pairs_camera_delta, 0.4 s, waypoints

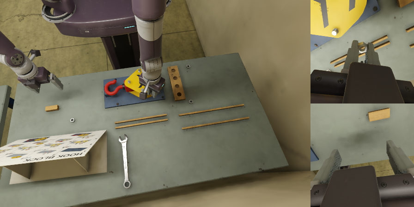R -476 -69 763, 1 39 92, -99 15 -6, 94. L -12 -48 765, 0 41 91, 86 47 -21, 18. Base. Camera 816, 0 -40 -92

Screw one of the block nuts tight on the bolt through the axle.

R: position x=+0 y=-2 z=+0 rotation rx=-0.1 ry=+0.0 rz=+0.0 | L: position x=+0 y=-3 z=+2 rotation rx=-0.2 ry=-0.1 rz=+0.0 grip=-18 | base forward=-88 left=+3 turn_left=+0.0
